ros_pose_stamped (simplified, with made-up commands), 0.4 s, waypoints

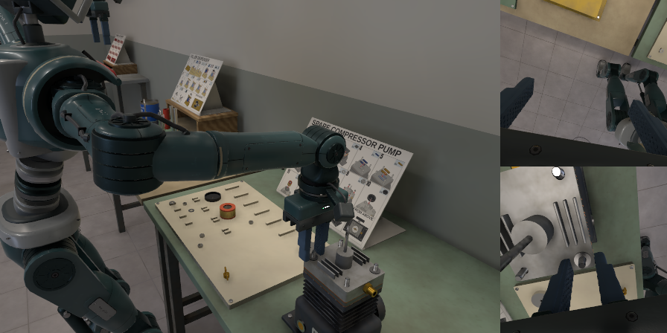R 328 -593 193, 0 1 -100, -100 10 0, 26. L 283 396 512, 0 0 -100, 0 -100 0, 110. Base. Camera -95 -960 605, 55 73 -40, 80 -60 0
right_pose: {position: {x: 0.3285, y: -0.5928, z: 0.1931}, orientation: {x: -0.673, y: 0.740, z: 0.002, w: 0.004}}
right_gripper: {position: 0.0262}
left_pose: {position: {x: 0.2827, y: 0.3955, z: 0.5116}, orientation: {x: -1.000, y: -0.001, z: -0.001, w: 0.000}}
left_gripper: {position: 0.1100}
base: {forward: 0.0000, left: 0.0000, turn_left: 0.000}

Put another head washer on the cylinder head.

right_pose: {position: {x: 0.3327, y: -0.5375, z: 0.2012}, orientation: {x: -0.672, y: 0.740, z: 0.005, w: 0.002}}
left_pose: {position: {x: 0.2827, y: 0.3955, z: 0.5119}, orientation: {x: -1.000, y: 0.000, z: -0.001, w: 0.000}}
base: {forward: -0.0001, left: -0.0002, turn_left: 0.000}
